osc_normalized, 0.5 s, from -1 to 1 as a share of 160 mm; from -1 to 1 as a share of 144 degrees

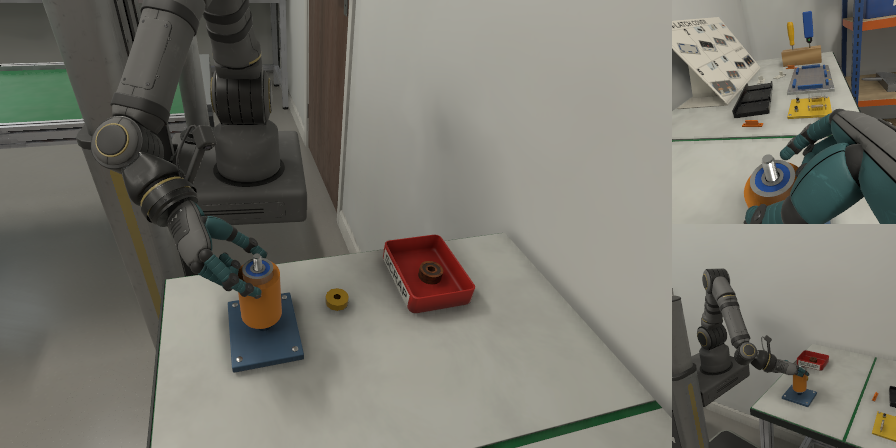R 86 -428 117, 80 -8 -59, -10 -99 0, 33, tips 13 9 104, 13 71 105, 5 37 61. Camera 116 -794 467, 14 78 -61, 99 -14 4

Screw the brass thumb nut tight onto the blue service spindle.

[-0.028, 0.006, 0.173, 0.000, 0.008, 0.007, 0.19, 0.000, 0.000, 0.000, 0.000, 0.000, 0.000, 0.000, -0.001, 0.006]
